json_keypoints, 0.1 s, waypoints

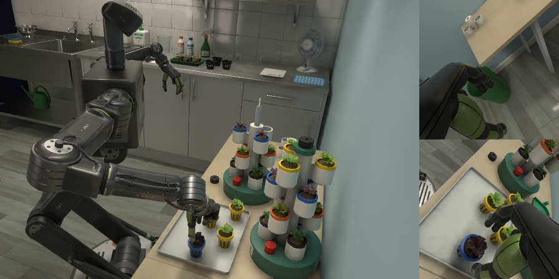R 285 -406 103, -1 -2 -100, 41 91 -2, 62, tips 15 8 124, 24 86 125, 6 86 125, -10 40 66, -21 39 60. L 203 537 213, 0 0 -100, -86 50 0, 62, tips 15 -9 125, 24 -85 125, 6 -85 125, -10 -40 66, -21 -39 59. Base. Camera 217 -1107 734, 11 89 -44, 99 -10 6
{"right": {"points": [285.7, -403.7, 222.9, 268.0, -443.3, 103.6, 301.6, -368.0, 102.2], "thumb": [15.3, 8.1, 124.4], "index": [24.0, 85.5, 125.3], "middle": [6.2, 85.5, 125.3], "ring": [-9.9, 39.9, 65.8], "little": [-21.5, 38.8, 59.8]}, "left": {"points": [202.9, 537.0, 333.1, 168.2, 557.7, 213.0, 238.6, 516.5, 213.2], "thumb": [15.0, -8.5, 124.5], "index": [23.7, -85.0, 125.4], "middle": [5.9, -85.3, 125.2], "ring": [-9.8, -40.1, 66.2], "little": [-21.0, -39.4, 59.4]}, "base": [0.0, 0.0, 0.000]}

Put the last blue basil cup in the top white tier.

{"right": {"points": [285.2, -403.5, 218.4, 267.9, -443.7, 99.1, 302.0, -367.3, 97.8], "thumb": [15.4, 7.4, 124.3], "index": [24.0, 85.7, 125.3], "middle": [6.2, 85.7, 125.4], "ring": [-10.0, 40.8, 65.0], "little": [-21.3, 39.1, 59.0]}, "left": {"points": [202.5, 536.5, 333.4, 167.7, 557.2, 213.3, 238.3, 515.9, 213.6], "thumb": [15.1, -8.0, 124.5], "index": [23.6, -85.8, 125.4], "middle": [6.8, -85.6, 125.1], "ring": [-9.9, -40.0, 65.9], "little": [-21.7, -39.5, 59.6]}, "base": [0.1, -0.2, 0.000]}
